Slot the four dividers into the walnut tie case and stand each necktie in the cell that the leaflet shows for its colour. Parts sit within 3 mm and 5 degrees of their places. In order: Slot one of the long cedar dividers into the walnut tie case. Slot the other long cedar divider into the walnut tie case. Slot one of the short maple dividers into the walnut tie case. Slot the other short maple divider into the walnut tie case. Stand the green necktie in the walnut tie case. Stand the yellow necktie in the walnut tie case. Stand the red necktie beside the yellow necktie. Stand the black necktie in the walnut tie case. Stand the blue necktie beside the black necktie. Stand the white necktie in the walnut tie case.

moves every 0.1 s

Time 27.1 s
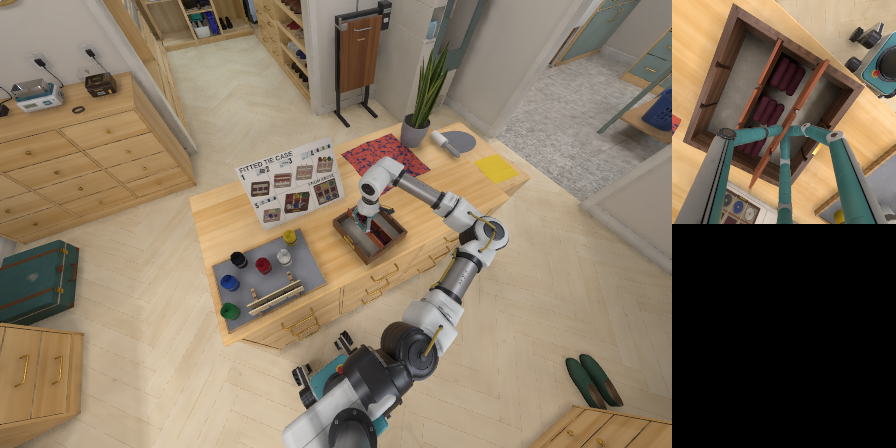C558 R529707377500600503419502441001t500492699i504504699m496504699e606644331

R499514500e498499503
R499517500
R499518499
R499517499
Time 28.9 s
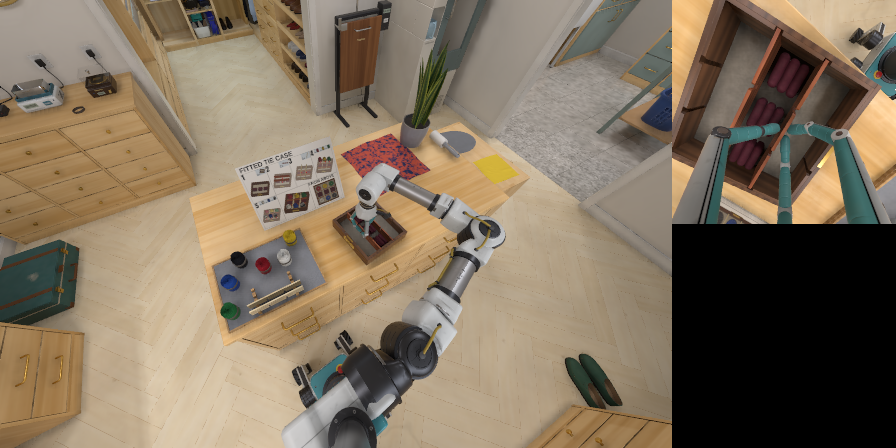C558 R528715378501600501419502441014t500485698i511508698m490508699e605645332

R496477496500499500500t500498501i504501501
R491477492500496500500t500501501
R480482483500491500500
R468487474500485500500
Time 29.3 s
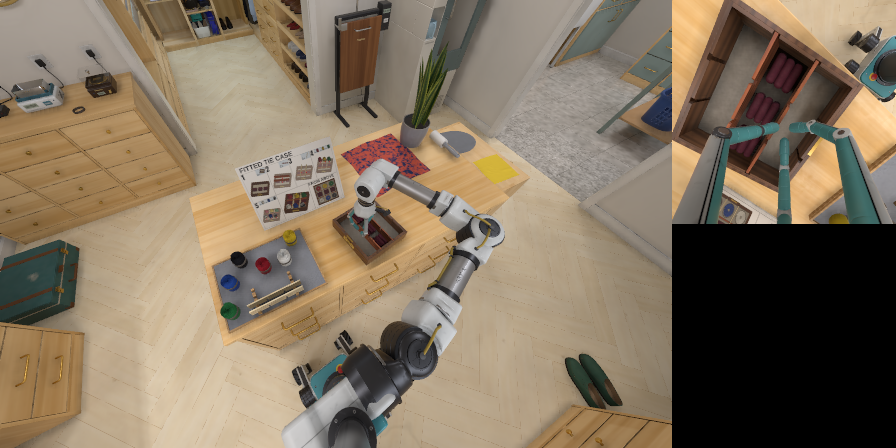C558 R525709376501600502422501437017t500485700i513508699m487508699e603644333

R457491466500480500500
R450494460500477500500
R446496457500475500500
R444496455499474500500
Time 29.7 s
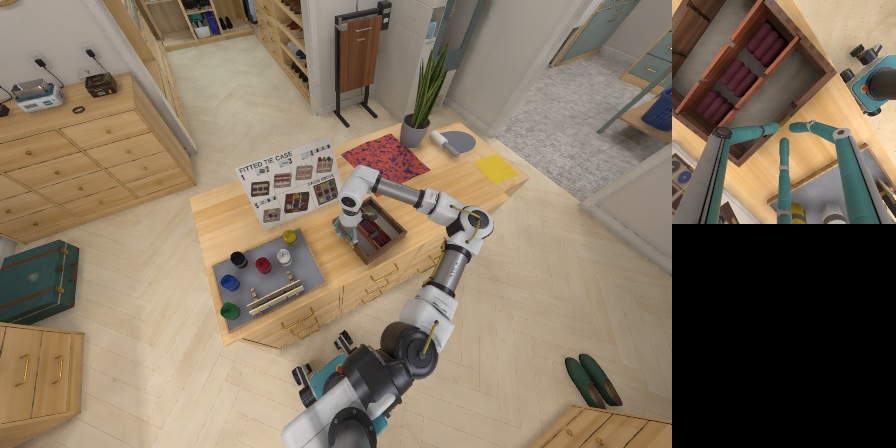C558 R510707364501600502439502420017t500485700i513508699m487508699e596642339

R443497454499474500500
R443498454499473500500
R443499454499473500500
R444499454499473501500
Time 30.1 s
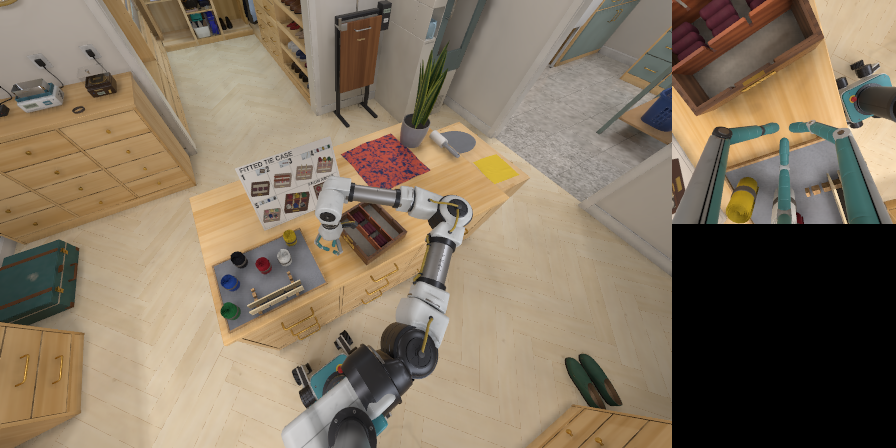C558 R493707351501600501464501407017t500485700i513508699m487508699e583639346

R444499454499474501500
R444499454500474501500
R443499454500474500500
R443499454500473500500
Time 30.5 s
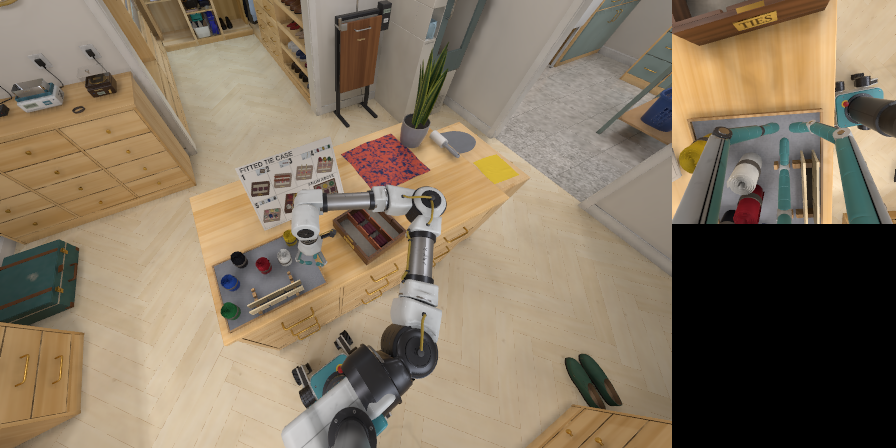C558 R476707337500600501491501400017t500485700i513508699m487508699e565636352

R443500454499473500500
R444500454499473500500
R444501454499474501500e435470497
R444501455499474501500
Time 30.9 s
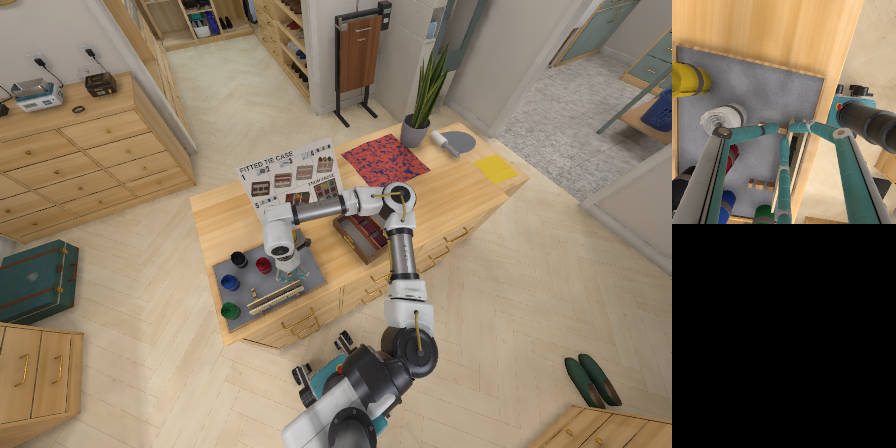C558 R459707323500600500520500402017t500485700i513508699m487508699e544634355

R448502458500476501500
R453504462500478500500
R463506470500483500500
R473506478500487501500
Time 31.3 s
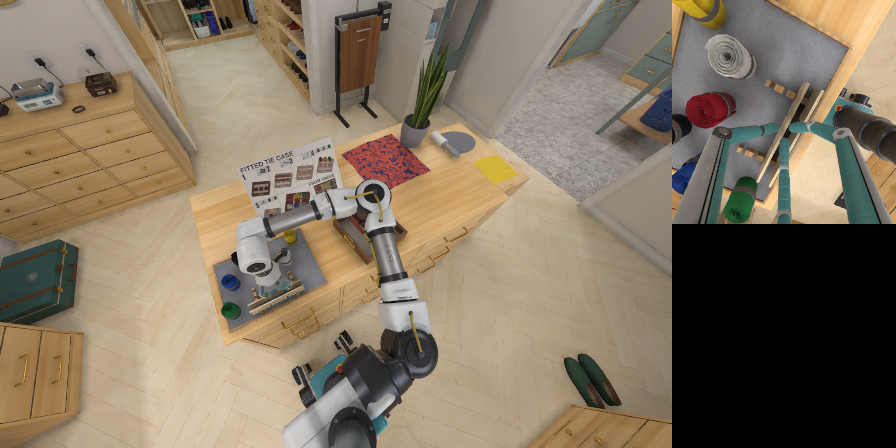C558 R445709313501600500541500409017t500485700i513508699m487508699e525628352

R485505486500492501500
R492504492
hold
hold
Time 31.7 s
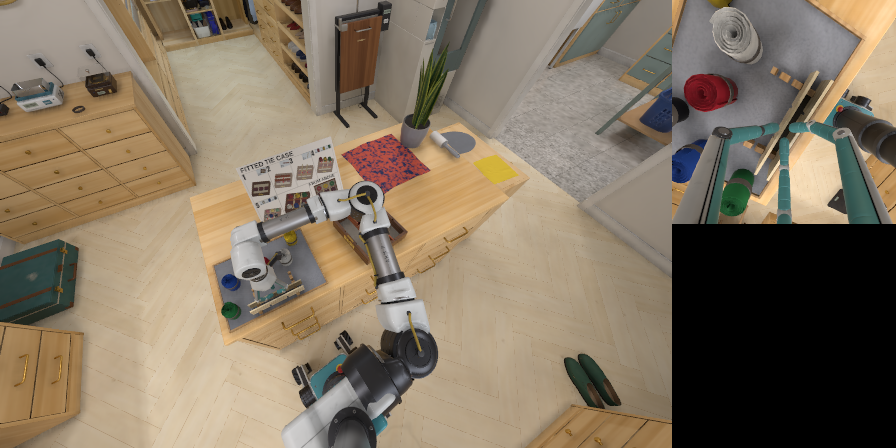C558 R443710311500600500546500411017t500485700i513508699m487508699e521629352

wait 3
R499503498
R499507498500499500500
R499512498
R500514498t500503500i498498500m501499501
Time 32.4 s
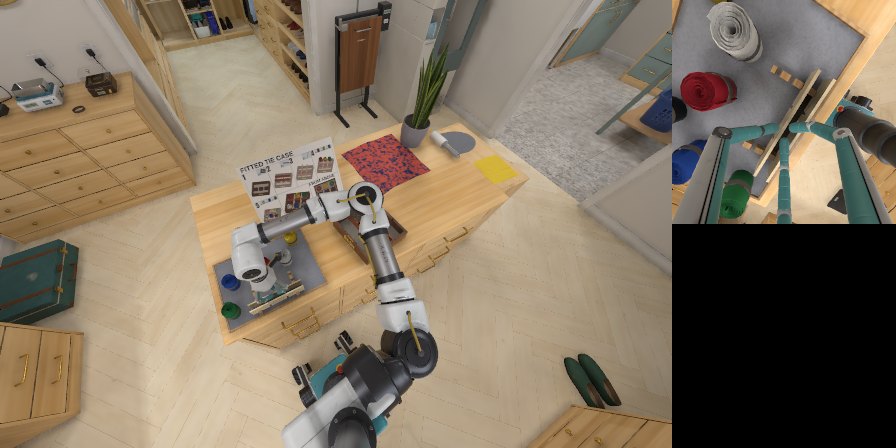C558 R442712310500600500546500411017t500485700i513508699m487508699e520630352

R500513498t500506500i496497500m503497501
R500510498i496497500m504497500
R500507498t500506500i496497500m505497500
R500504499t500501500i496497500m505497500
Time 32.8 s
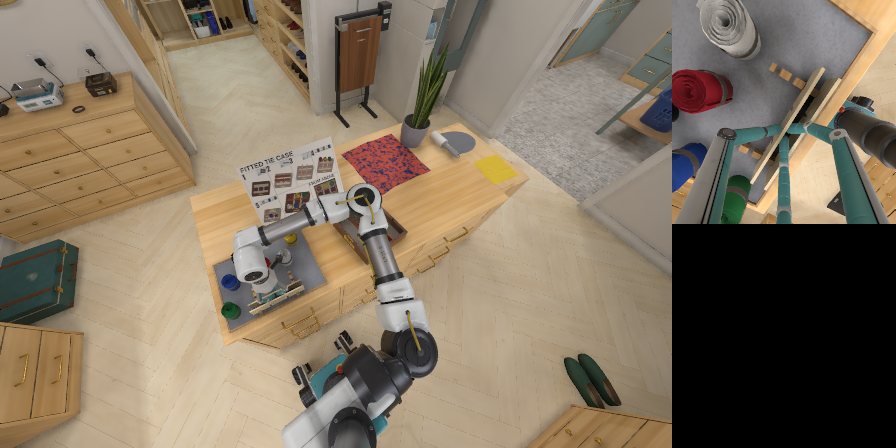C558 R442716310500600500547500412008t500490700i509506700m491506700e520632352

Ri495497500m500499500
Ri495496499
Rt500504499i498498499m503498499
R499500499t500510497i492494496m511493496
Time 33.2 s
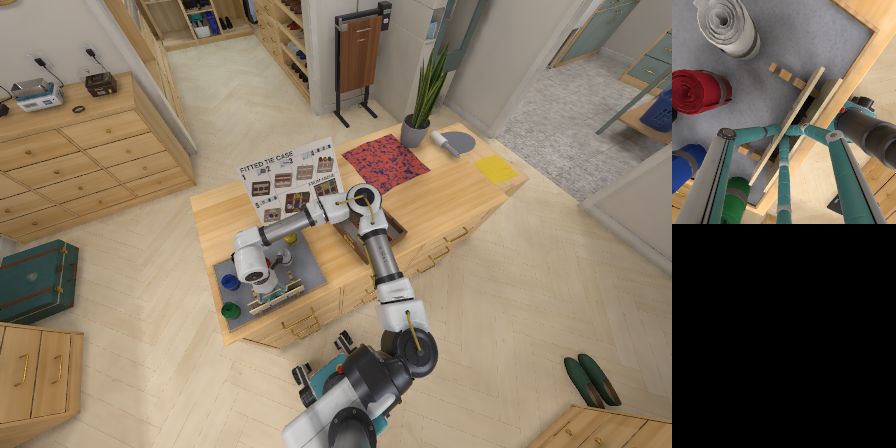C558 R442716310500600500547500412005t500489700i505504700m492505700e520632352

Rt500516494i484490492m519489492
Rt500519492i479487489m520487490
hold
R500499498t500517493i481486489
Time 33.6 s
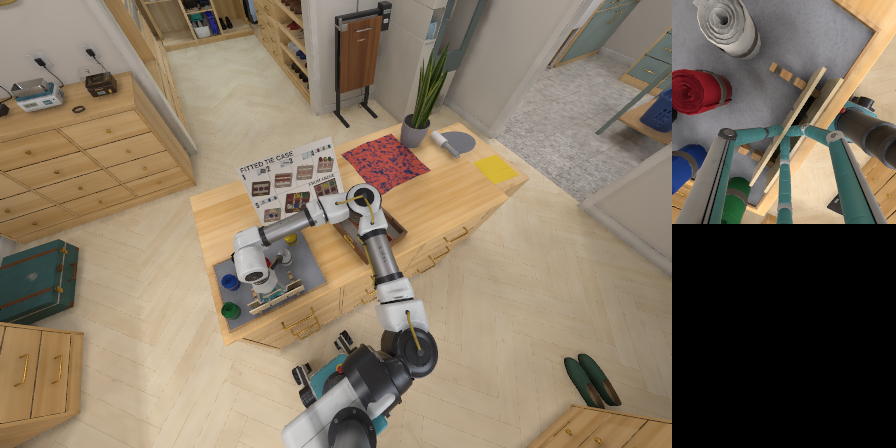C558 R442717310500600500547500412001t500492699i504504699m496504699e520633352

R500495498i482486490m518486490
R500487498
R500476499
R501465500
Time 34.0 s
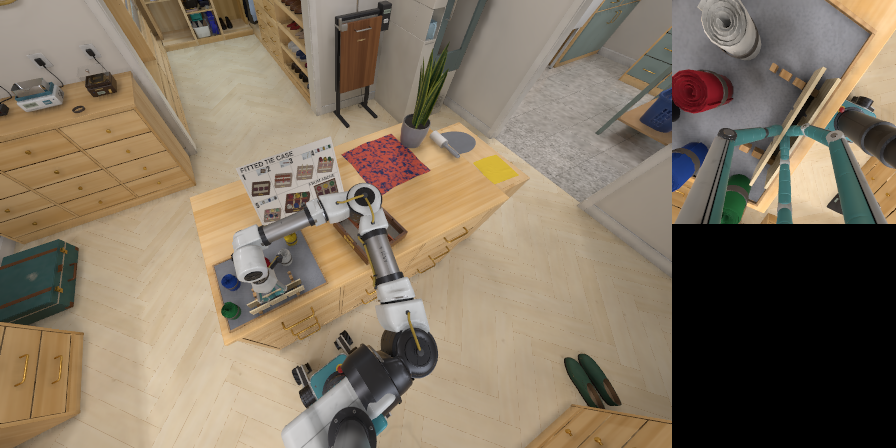C558 R442714310500600500547500412000t500492699i504504699m496504699e520631352

R507461503
R515463508e523483501
R527468516500499500500e537488503
R538474524500498500500e550492505
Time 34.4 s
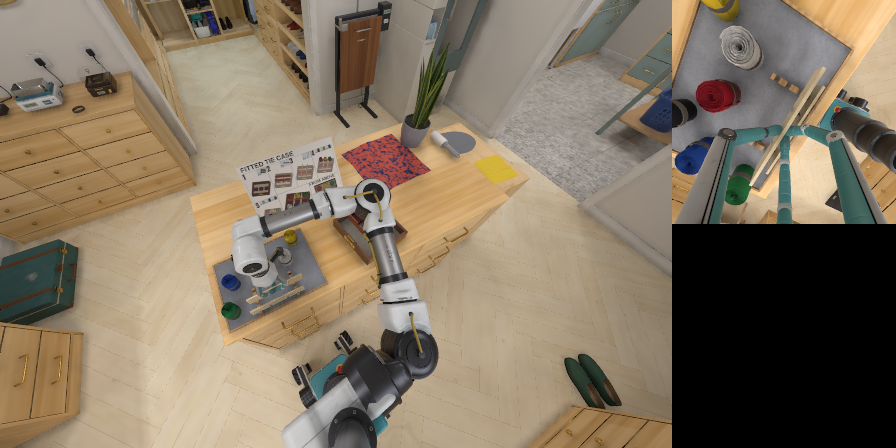C558 R446703312500600500547500412000t500492699i504504699m496504699e526625352

R549480530499498500500
R556484534499497500500
R561490536
R562493539500497500500
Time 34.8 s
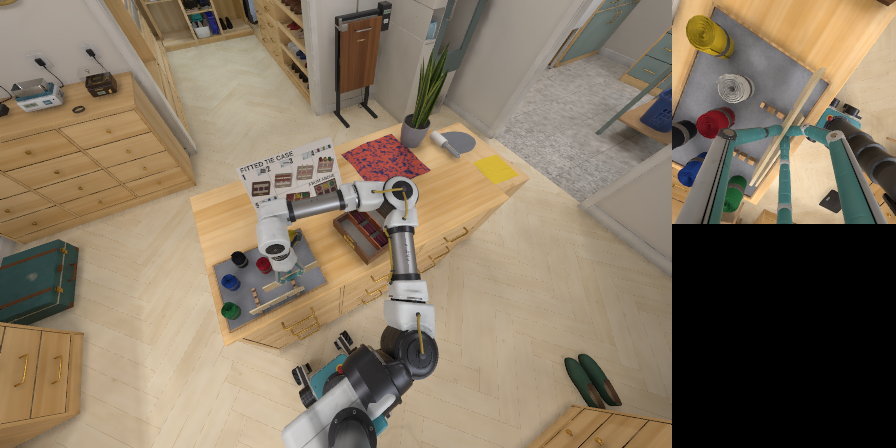C558 R462698323499600499549500413000t500492699i504504699m496504699e546626354

R563496539500497500500
R563497539500497500500e577516488
R563498539500497500500e576518484
R563499539500497500500e573517479
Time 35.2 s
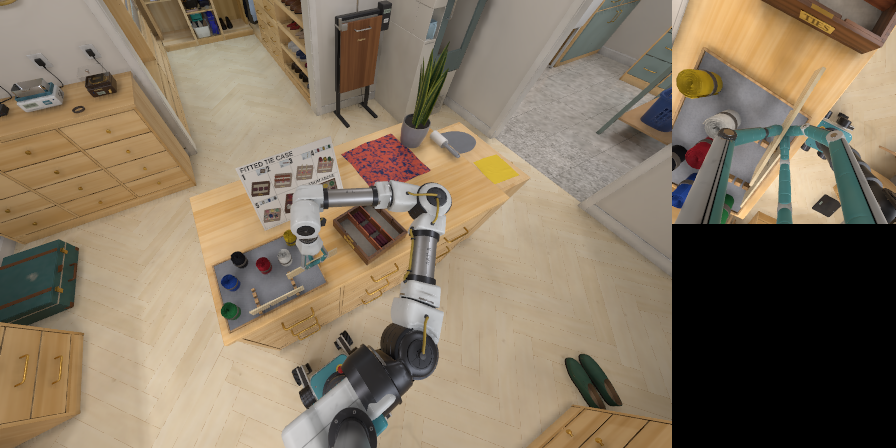C558 R480696335498600499552500415000t500492699i504504699m496504699e569631350

R563499539
R563499539500498500500i483486491m517486491
R563499539500498500500
R563499539500497500500
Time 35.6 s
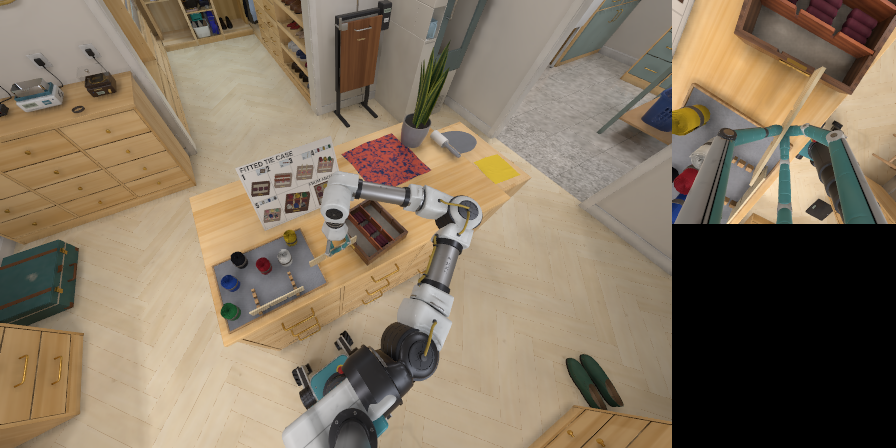C558 R500696347497600498554500416000t500491699i504504699m496504699e589636342

R563499539500497500500
R564499539499497500500
R564500539500497500500
R564501539500497500500
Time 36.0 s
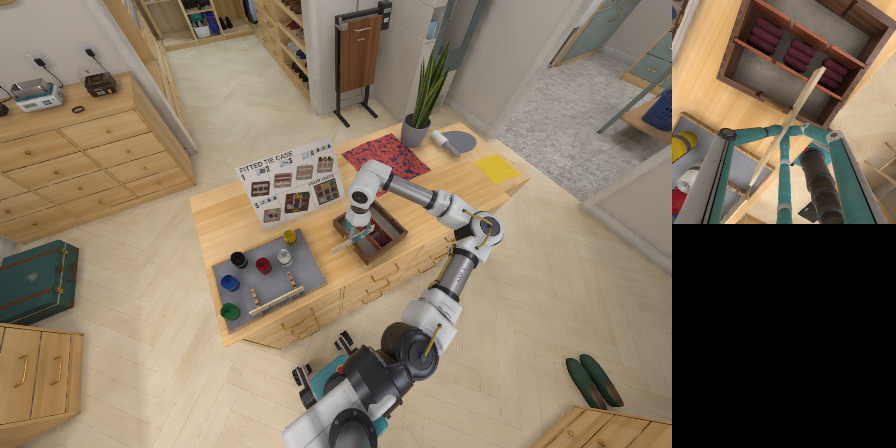C558 R519696360496600497557500418000t500491699i504504699m496504699e603643333

R561502537500497500500
R556503534
R546504528500498500500
R534505521
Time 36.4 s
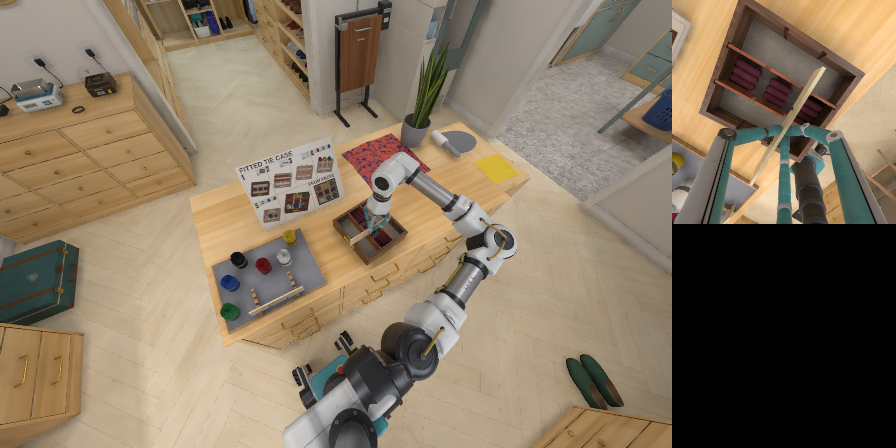C558 R536697371496600496559500419000t500491699i504504699m496504699e611647326

R522505513i481488490m519488490
R512504507
R506503503
hold
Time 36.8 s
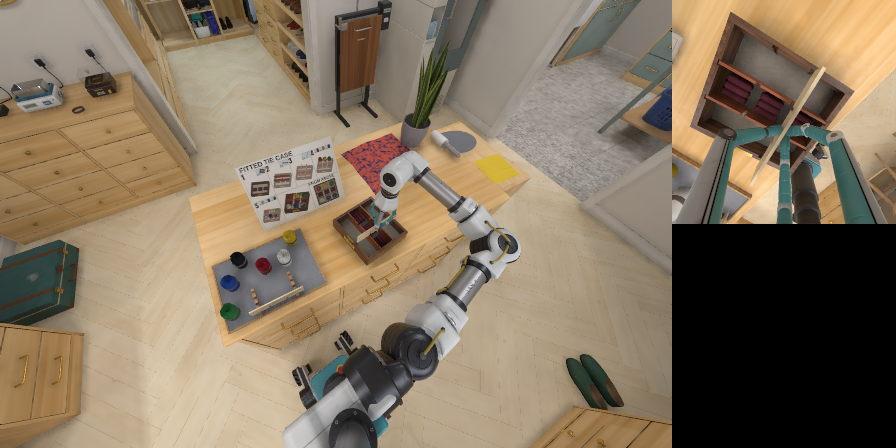C558 R542699375496600497560500420000t500492699i504504699m496504699e613648324

hold
hold
hold
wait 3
R498502498501500501500
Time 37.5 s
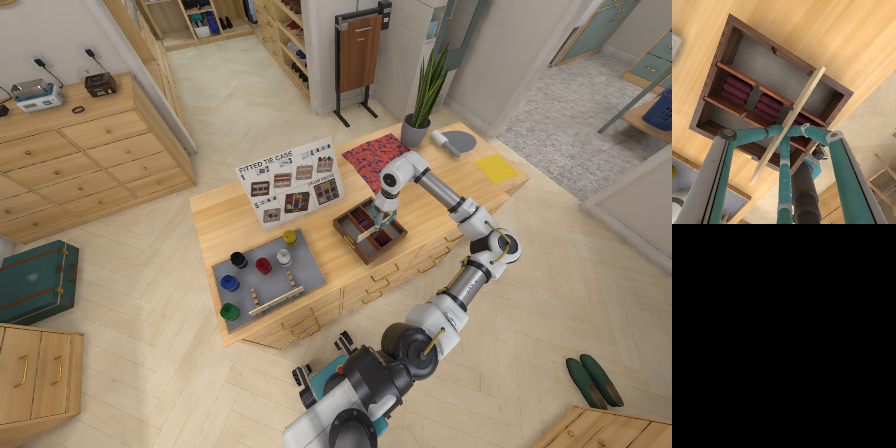C558 R542699375496600497559500420000t500492699i504504699m496504699e613648324

R498506497502499501500
R498509497
R499510497
R500509498
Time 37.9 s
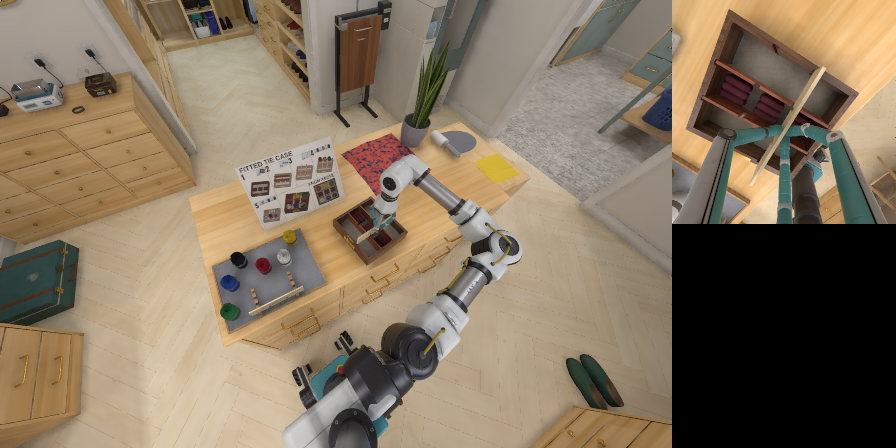C558 R542702375495600498560501420000t500492699i504504699m496504699e614649323

R500508499
R501506499
R500505499501500499500
R499504499502500498500
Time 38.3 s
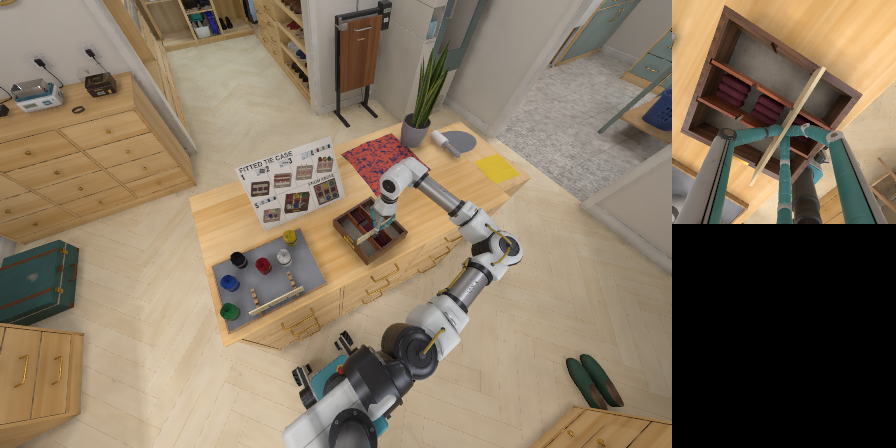C558 R542705375496600499560501420000t500492699i504504699m496504699e615649322

R498504498503500497500
R498506497503500497500
R497509497
R498513497
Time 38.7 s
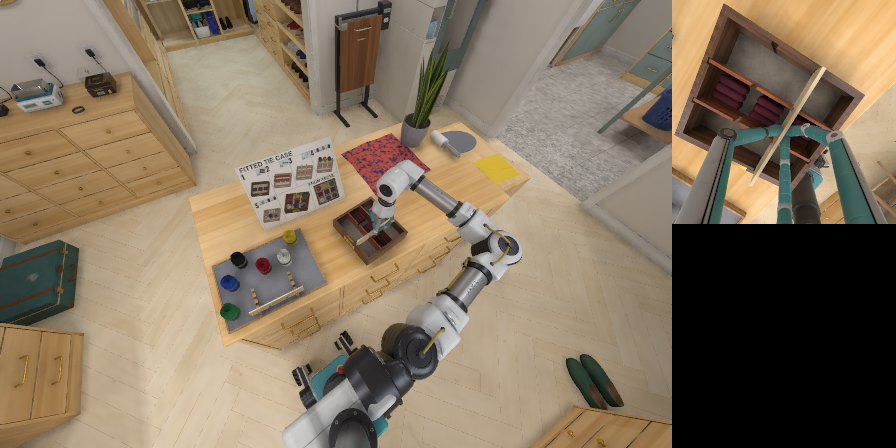C558 R542707375498600501560502420000t500492699i504504699m496504699e614649323

R499517498
R499518498
R499517498
R499513498
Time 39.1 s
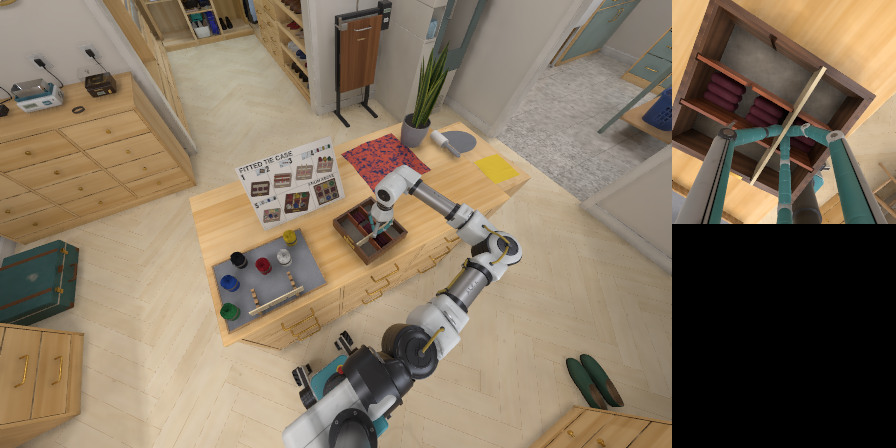C558 R542713374499600501560502420000t500492699i504504699m496504699e615650322

R499508499
R500504498
hold
hold
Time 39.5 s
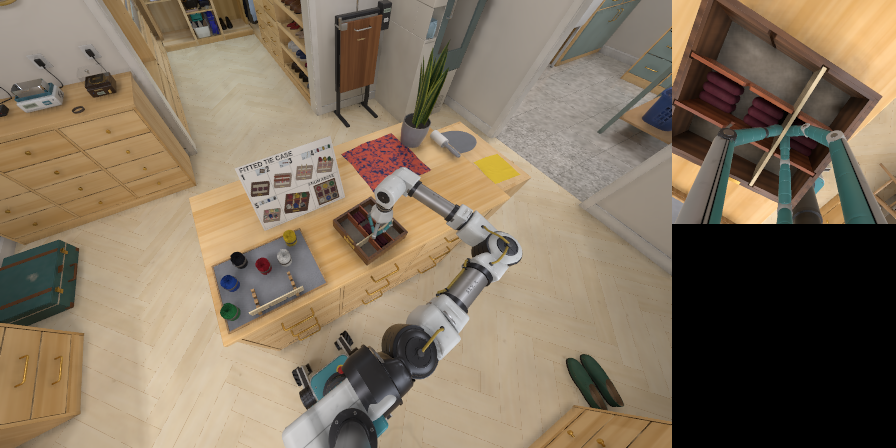C558 R542715374499600501560502420000t500492699i504504699m496504699e615650322

hold
Rt500513495i486490493m515490493
R500498499t500504499i495497498m505497498
Rt500499500i501500500m499500500
Rt500499500i501501500m499501500
Rt500499500i501501500m499501500
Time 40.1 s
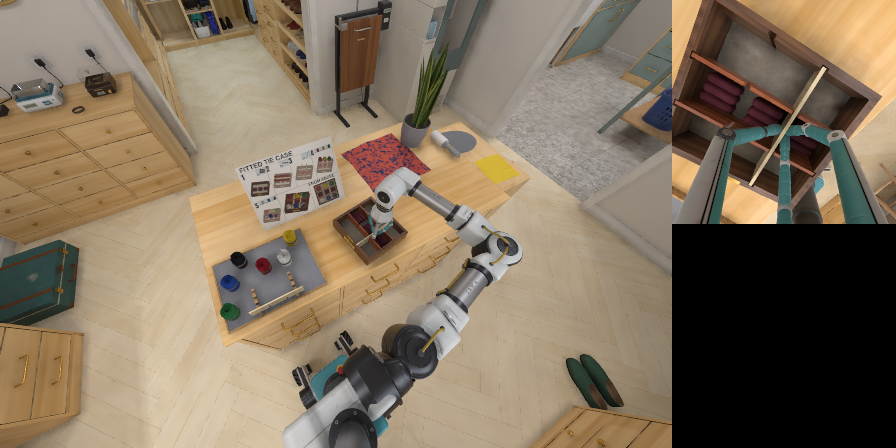C558 R542715375499600501560502420003t500490700i505505699m495505699e615650322

R499497499t500498500i502501500m498501500
R499490498t500494500i507504500m493504500
R499482498t500493500i508504500m491504500
R496477495t500496500
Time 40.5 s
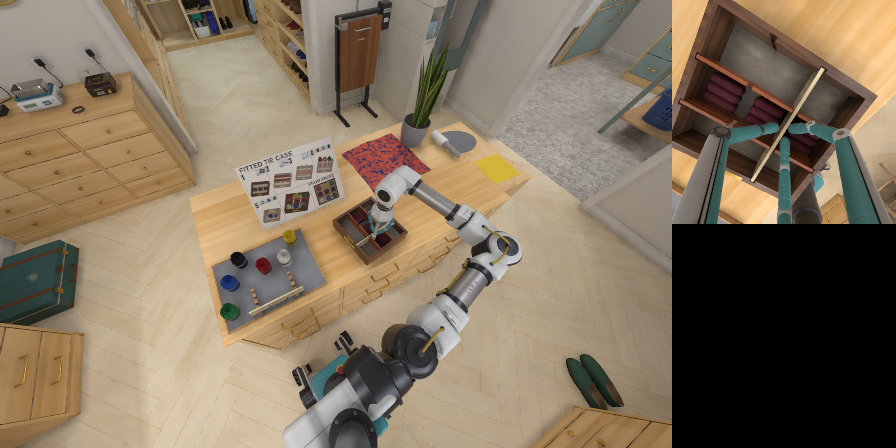C558 R542712374499600501560502420018t500483699i512509699m487508699e615650322

R490477491500501499500t500501500i502500501m498500501
R477481483
R464486474500502499500t500501500m501499500
R452491464500502500500
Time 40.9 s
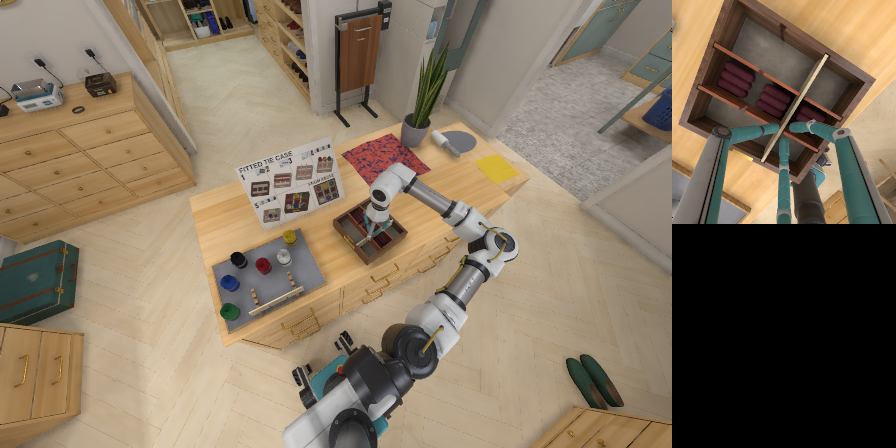C558 R535707370499600502559502419018t500485699i513508700m487508700e612649325

R444494458500503500500
R439496454499503500500
R437497453499503500500
R437498452499503500500
